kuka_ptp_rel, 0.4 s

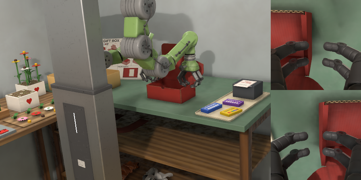R joints 0 -12 48 73 129 140 38, 473 -184 78, 1 4 -100, 1 100 4, 26, tips 19 -21 130, 18 21 131, -18 21 131, -18 -21 131. L joints -16 -10 50 67 132 135 56, 474 74 78, 1 -4 -100, 1 100 -4, 25, tips 18 21 130, 18 -20 131, -18 -22 131, -18 21 130. Torso joints 725. Base. Camera -1070 -1141 629, 72 63 -29, 63 -77 -9

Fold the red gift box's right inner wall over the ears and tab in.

R: PTP_REL {A1 4.11, A2 -14.02, A3 9.66, A4 12.41, A5 -2.24, A6 5.67, A7 -7.52}
R: GRIP(43.6)
R: SET_thumb({thumb_x 0.0, thumb_y -8.0, thumb_z 0.7})
R: SET_index({index_x 0.0, index_y 6.8, index_z -2.4})
R: SET_middle({middle_x 0.0, middle_y 6.3, middle_z -1.9})
R: SET_ring({ring_x 0.0, ring_y -8.7, ring_z -0.1})
L: PTP_REL {A1 5.19, A2 -10.07, A3 8.94, A4 6.92, A5 -3.72, A6 5.97, A7 -9.20}
L: GRIP(36.0)
L: SET_thumb({thumb_x 0.0, thumb_y 3.6, thumb_z 0.6})
L: SET_index({index_x 0.0, index_y -0.8, index_z -3.0})
L: SET_middle({middle_x 0.0, middle_y 1.4, middle_z -2.7})
L: SET_ring({ring_x 0.0, ring_y 2.7, ring_z -0.1})
